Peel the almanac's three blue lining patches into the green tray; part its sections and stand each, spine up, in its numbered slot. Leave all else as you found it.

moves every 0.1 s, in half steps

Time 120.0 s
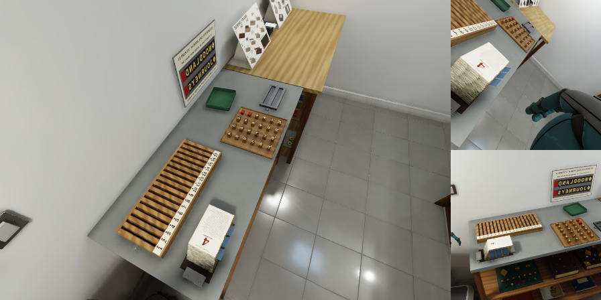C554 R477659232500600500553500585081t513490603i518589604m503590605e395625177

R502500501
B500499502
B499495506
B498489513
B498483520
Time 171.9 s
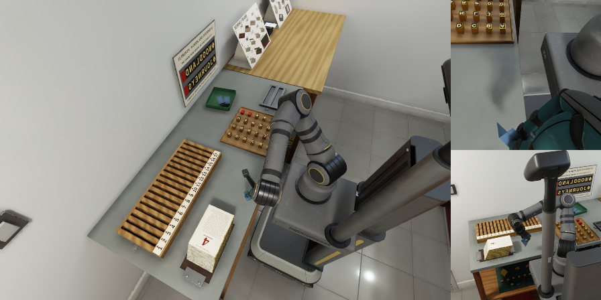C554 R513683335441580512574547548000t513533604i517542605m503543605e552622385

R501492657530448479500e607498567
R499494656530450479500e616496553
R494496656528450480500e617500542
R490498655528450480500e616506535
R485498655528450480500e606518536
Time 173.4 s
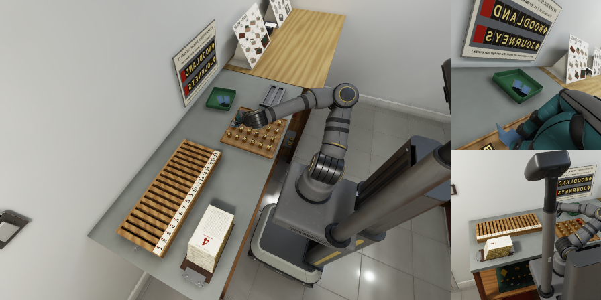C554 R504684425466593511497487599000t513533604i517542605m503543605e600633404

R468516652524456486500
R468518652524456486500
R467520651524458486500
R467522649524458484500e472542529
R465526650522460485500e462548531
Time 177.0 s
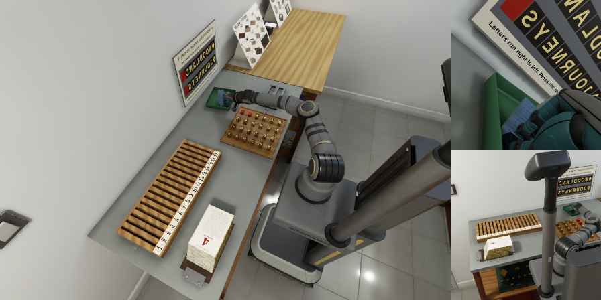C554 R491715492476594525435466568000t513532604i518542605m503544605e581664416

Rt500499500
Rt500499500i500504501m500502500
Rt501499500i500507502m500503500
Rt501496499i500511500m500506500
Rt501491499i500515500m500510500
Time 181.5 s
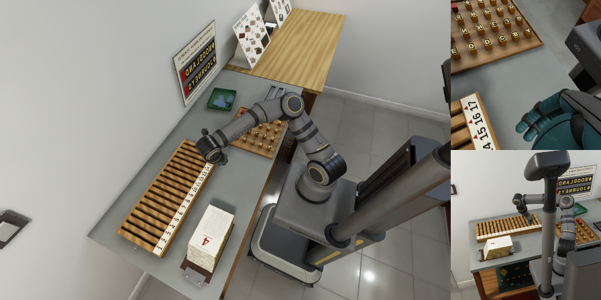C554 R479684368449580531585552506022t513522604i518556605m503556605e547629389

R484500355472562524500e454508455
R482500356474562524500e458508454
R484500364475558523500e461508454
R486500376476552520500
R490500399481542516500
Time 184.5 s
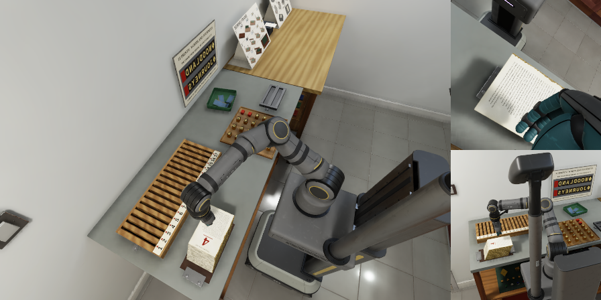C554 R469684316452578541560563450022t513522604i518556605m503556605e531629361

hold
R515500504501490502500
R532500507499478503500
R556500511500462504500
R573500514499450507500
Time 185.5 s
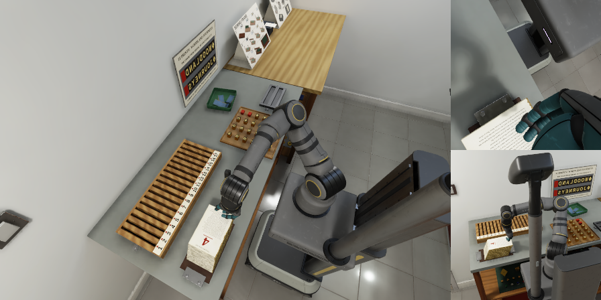C554 R489685318432573509572568485022t513522604i518556605m503556605e547627378

R574526516499436507500
R561534511499444507500
R542540509500456504500
R520540506499472503500
R505536502501484502500
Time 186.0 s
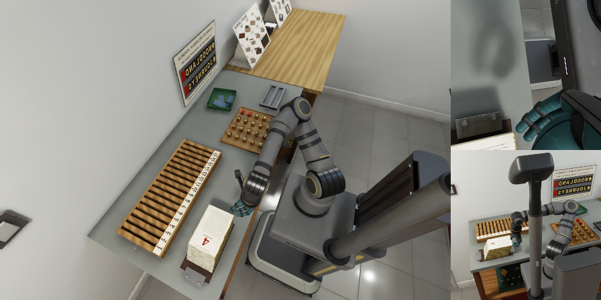C554 R501691319430570484569572511022t513522604i518556605m503556605e555634388

R496526502
R496518500
R496510500
hold
hold
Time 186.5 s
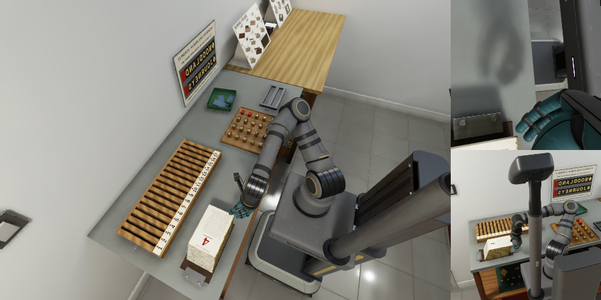C554 R500695319430569482568572513022t513522604i518556605m503556605e555635388

hold
R492502502495500498500
R485502501492500497500
R480504500
R481502498
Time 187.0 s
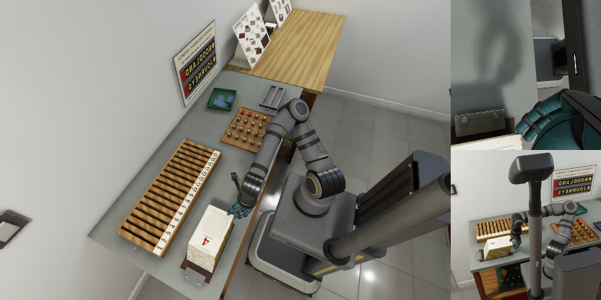C554 R498696319431570480569571511022t513522604i518556605m503557605e554636389

R488502494508500503500
R491500491519500507500
R490498489528500509500m501499500
R490498487533500509500
R491500486538500511500
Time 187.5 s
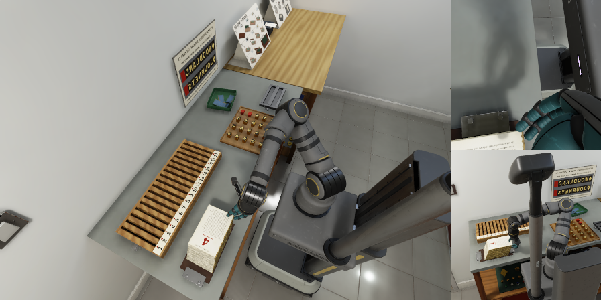C554 R498696318429570490567571521024t513522604i518558606m503558605e550631383

R491500486545500512500m501498501
R492502484548500513500m501497501e456450408
R493502486548500513500i499497499
R501500488539500512500i499496499
R511498495527500510500i499495499m500497501
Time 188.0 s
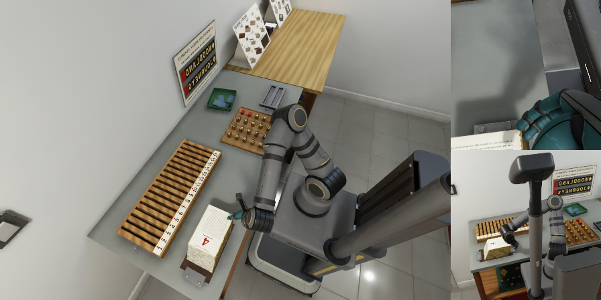C554 R498696316424565510562566543024t513522604i518560606m504558605e543621367

R515494504508500503500i499494499
R517490512491500500500m500497500
R512490512488500497500i499496499m500499500
Ri499500500m500501500
R502496504i500502500m500502499
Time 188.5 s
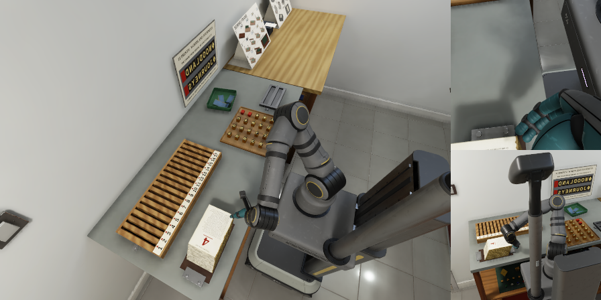C554 R501694317425565509562567541021t513522604i517554605m504555606e545621368

hold
hold
hold
R498500505486500498500
R498500510472500493500
R497500512461500492500
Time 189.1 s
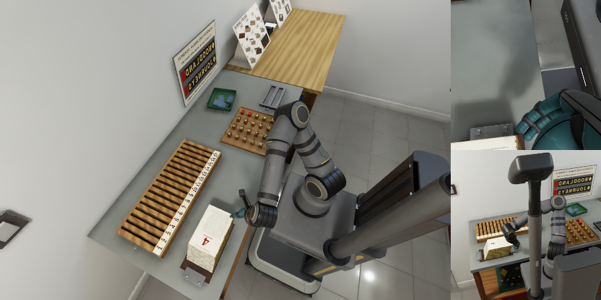C554 R501694317425566505563568537022t513522604i517556605m504557605e546622372

R498500514458500491500
R497500512455500490500
R496502511460500490500
R491504504476500496500
R488506497496500500500
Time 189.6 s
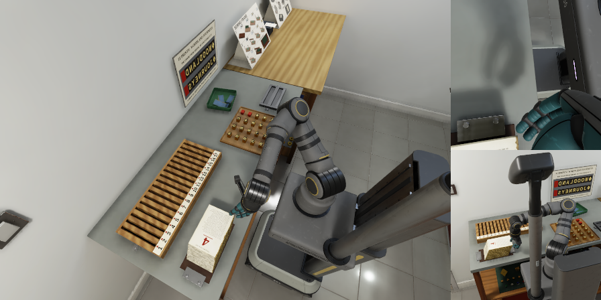C554 R500695319430570486568572518022t513522604i517556605m504557605e552632386

R482506491505500502500
R480504490508500503500
R481500493
R485496496i500499500
R488496497500500500500
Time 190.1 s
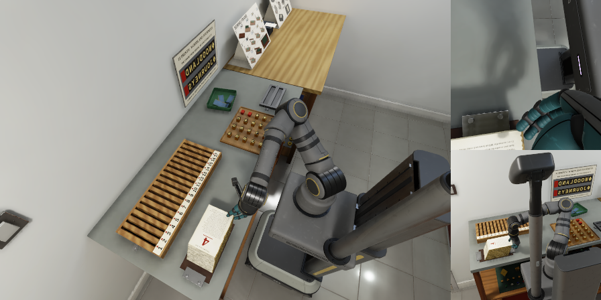C554 R498695318429570489567572521024t513522604i518559605m503559605e549630383

R493494499m500497500
R504492505491500500500i499496500m500496500
R517488512486500498500i499495500m500495500
R522490514486500498500i499498500m500499500
hold
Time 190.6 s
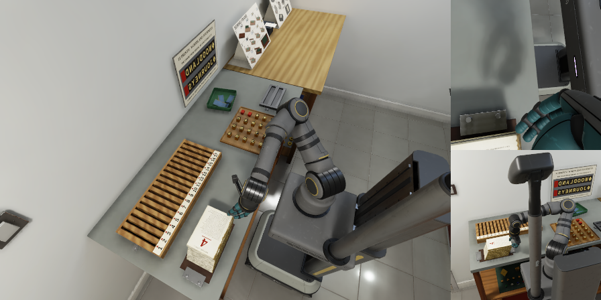C554 R499694319430570485568572517021t513522604i518556606m503556605e553633386

Ri500501500
hold
hold
R479494499503488492500
R454488495508476485500
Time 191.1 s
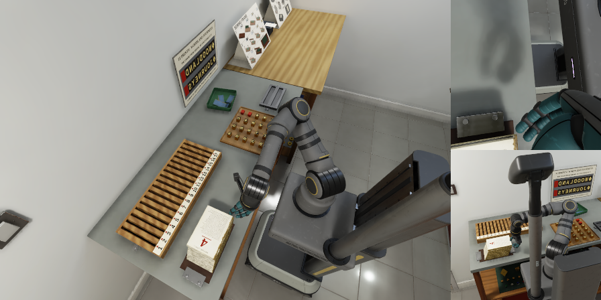C554 R500693319430570483568572516022t513522604i518556606m503556605e553633387

R418486490511464477500
R390488488514458473500e403516440
R373494485516456473500e392526425
R365498482516456473500
R364504480515456475500
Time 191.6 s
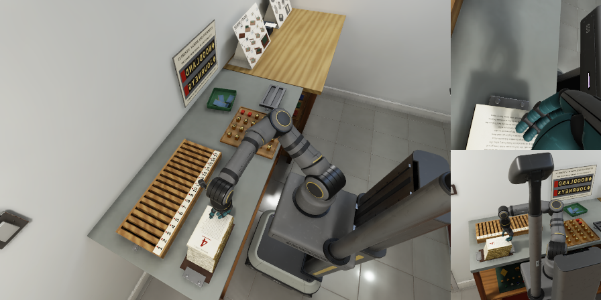C554 R480692316450583474572556541022t513522604i518556606m503556605e535637375

R368508478515458475500
R389512481513464481500
R415514485510472484500
R449516491506480490500
R474514492504488494500
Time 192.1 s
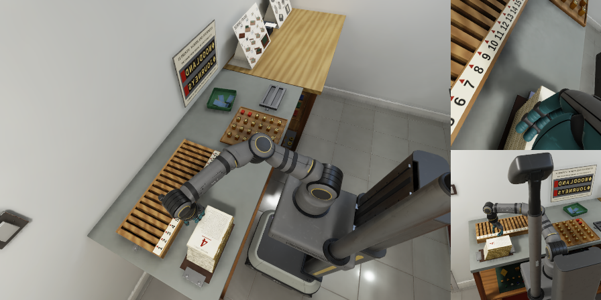C554 R459694312470591471566542562022t513522604i518556606m503556605e520644355

R498510492
R517504490
R532500487
R541500485
R546500480
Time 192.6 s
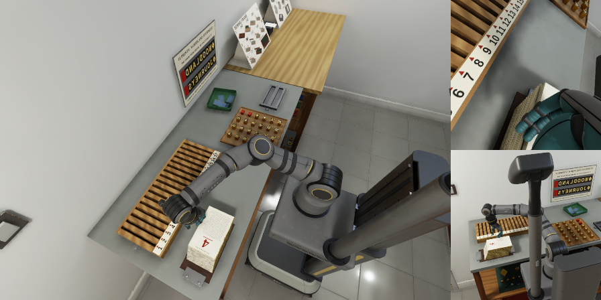C554 R462696310471591471565541564022t513522604i518556606m503556605e520644355

R548498480m500501500
R540490486499500503500
R536480492494502507500
R552468493485508520500e537476560
R579462489473514533500e563468592
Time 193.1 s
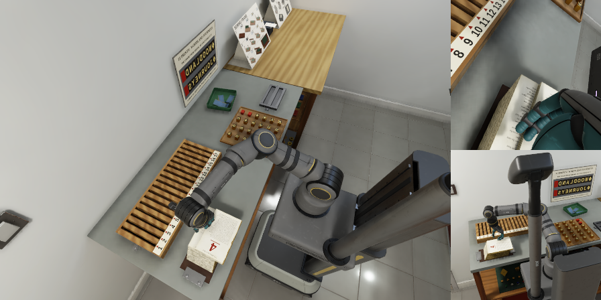C554 R470694306468589469564545562022t513522604i518556606m503557605e523640360

R606464485465520543500e584468608
R619472481462522547500
R626482476462522547500
R622490473463520544500
R605498475469516537500
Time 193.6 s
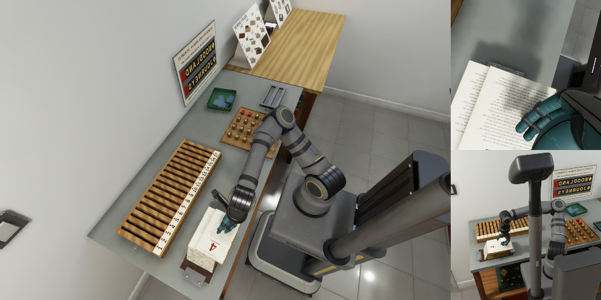C554 R491687302437565458552576539022t513522604i518556606m503557605e541634380

R583502479475512527500
R550502485484508517500
hold
hold
hold
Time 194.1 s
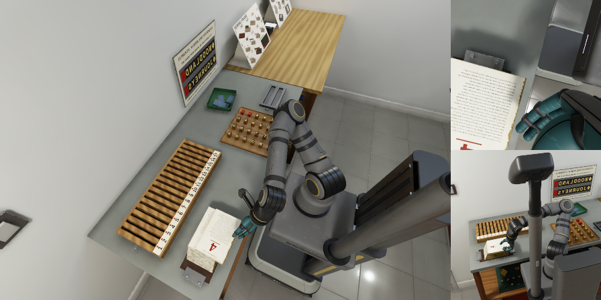C554 R502687299427552455544586527022t513522604i518556606m503557605e549633384

hold
R513528494t500498500i500502500m500502500
R522554490500502500500e488496488
R522572490
R512570497
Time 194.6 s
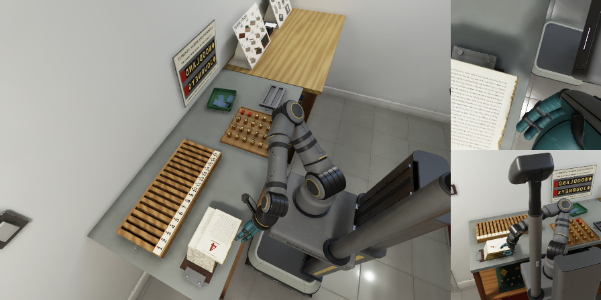C554 R504695297427551455544586527026t513520604i518558606m503559605e547633383

R488554508
R468536517
R457518522
R456506523t500502500i500496500m500497500
R468496517t500505500i500494500m500495500
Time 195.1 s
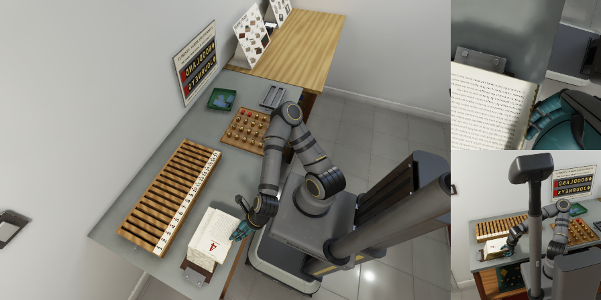C554 R498701300427552455544586527024t513521604i518557606m503558605e546634383

R483492510i500494500m500495500
Rt500504500i500494500m500495500
Rt500503500i500500499m500495500
Rt500503500m500495500
Rt500499500i500502500m500495500
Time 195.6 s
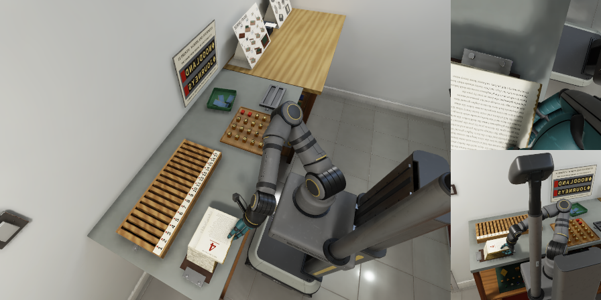C554 R497700301427552455544586527013t513526604i518553605m503550606e547634383

Rm500495500
Rt500502499i500499500m500499499
Rt501510498i500495498m500498498
Rt501516495i500491497m500497497
Rt502518494i500490496m500494497
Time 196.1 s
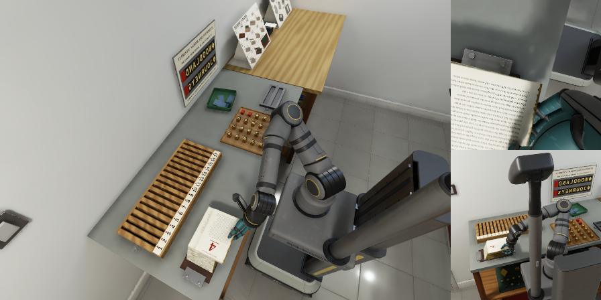C554 R497700301427551455544586527009t513529604i518550604m503549605e547634383

R501494502t501515495m501493497
R501484502i499492498m501492497
R501470502t502515495i499493498
R498458501
R495444503t501516494i500492497
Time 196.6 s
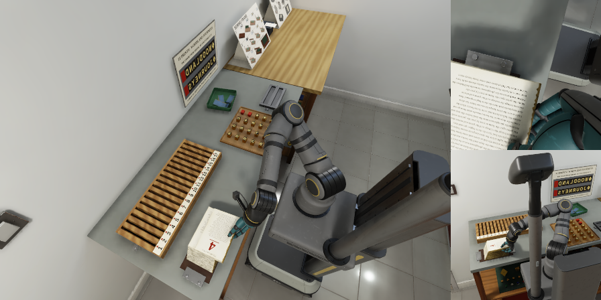C554 R497696301427551455544586527007t514529604i517550604m504547605e548634384

R489426505i500491497m500493497
R484416508t500516494
R481418511
R481430511t499516494m500495498
R482448509
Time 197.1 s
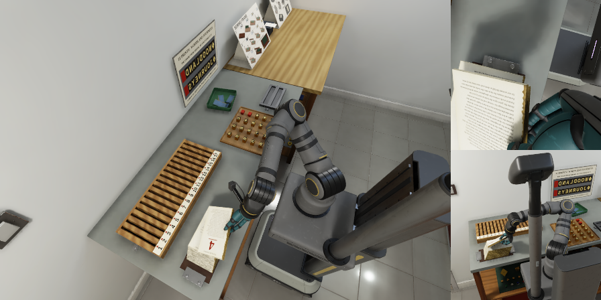C554 R494681302427552455544586527005t514530604i518549604m504546604e550634385

R487464506
hold
hold
R499496503
hold
